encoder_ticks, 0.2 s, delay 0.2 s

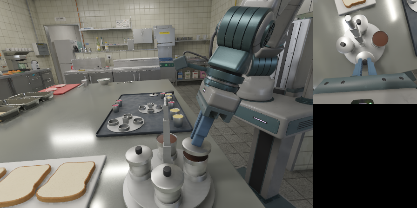R joints -59 37 -34 98 7 40 54, 556 271 983, 28 -12 -95, -44 -90 -1, 14. Torso joints 545. Camera 728 522 1170, -29 -90 -33, -95 32 -5
1377,2466,1664,3166,2130,2500,2659,14,545

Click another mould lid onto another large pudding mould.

1361,2486,1653,3182,2121,2459,2680,0,545
